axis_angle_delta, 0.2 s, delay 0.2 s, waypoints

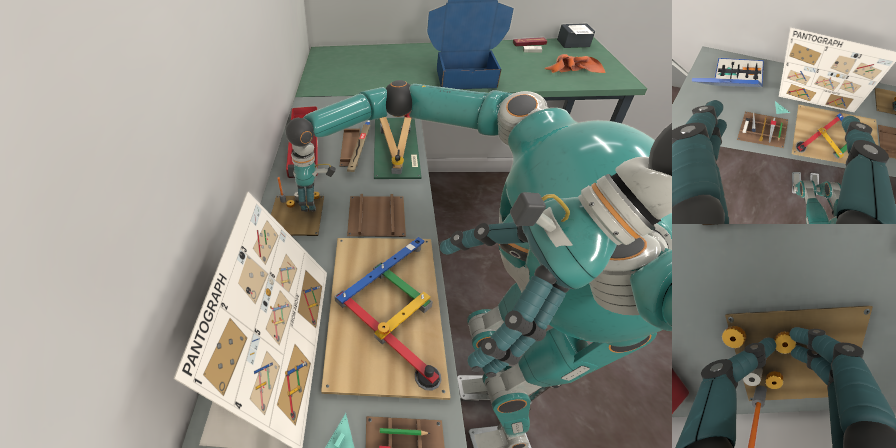R 611 -282 31, -1 1 -100, 10 99 1, 15, tips 0 -17 145, 12 15 146, -12 15 147. L 379 376 434, 68 -2 -74, 3 -100 6, 126, tips 0 75 145, 12 -74 147, -12 -74 147. Base. Camera 505 652 809, 3 -73 -68, -100 2 -6

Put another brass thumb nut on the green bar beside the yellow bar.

right position: -2.4 3.2 6.0; rotation: 0.00 0.00 1.00 15.6; gripper: 0.0; thumb: 0.0 0.8 -0.3; index: 0.0 -0.6 -0.2; middle: 0.0 -0.7 -0.3
left position: 0.1 0.0 0.0; rotation: -0.56 -0.80 -0.23 0.4
base: 0.0 0.0 0.0
